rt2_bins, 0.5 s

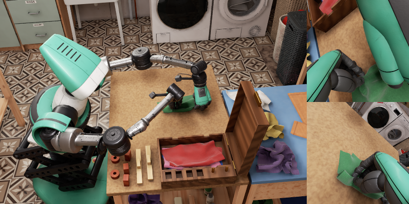R 582 113 32, 3 1 -100, -22 98 0, 0, tips 14 46 123, 22 56 125, 3 47 124, -12 47 122, -28 49 110. L 705 145 22, -10 33 -94, -38 86 35, 0, tips 16 -40 125, 23 -52 126, 3 -49 125, -12 -47 122, -28 -49 110. Base. Camera 746 -1007 1171, -16 70 -70, 98 18 -4

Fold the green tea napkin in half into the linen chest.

0 128 128 128 128 128 128 255 128 128 128 128 128 128 128 128 128 128 128 128 128 128 128 128 129 126 128 128 128 255 128 128 128 128 128 128 128 128 128 128 128 128 128 128 128 128 128 128
